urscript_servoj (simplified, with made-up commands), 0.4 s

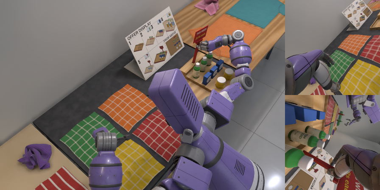R joints 156 122 -81 66 136 -94 -143, 266 -666 185, 92 -22 -33, 25 97 5, 2, tips 16 34 124, 16 58 125, 6 45 62, -10 43 55. L joints 140 64 -65 122 102 -84 24, 441 166 224, 0 0 -100, -78 63 0, 62, tips 15 -8 124, 24 -85 125, 6 -86 126, -10 -40 66. Torso joints 274. Base. Camera 30 623 1256, 28 -57 -77, -91 -41 -3
right: servoj([2.7196, 2.1227, -1.4123, 1.1462, 2.3815, -1.6402, -2.4899])
right: rq_move(248)
right: set_thumb([0.016, 0.034, 0.124])
right: set_index([0.016, 0.058, 0.125])
right: set_middle([0.006, 0.045, 0.062])
right: set_ring([-0.010, 0.043, 0.055])
left: servoj([2.4403, 1.1156, -1.1284, 2.1237, 1.7759, -1.4651, 0.4198])
left: rq_move(89)
left: set_thumb([0.015, -0.008, 0.124])
left: set_index([0.024, -0.085, 0.125])
left: set_middle([0.006, -0.086, 0.126])
left: set_ring([-0.010, -0.040, 0.066])
set_torso([0.274])
set_base([0.000, 0.000, 0.0000])

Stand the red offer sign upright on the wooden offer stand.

right: servoj([2.7237, 2.1240, -1.4210, 1.1435, 2.3815, -1.6393, -2.4971])
right: rq_move(255)
right: set_thumb([0.017, 0.046, 0.121])
right: set_index([0.017, 0.046, 0.121])
left: rq_move(88)
set_base([0.000, 0.000, 0.0001])
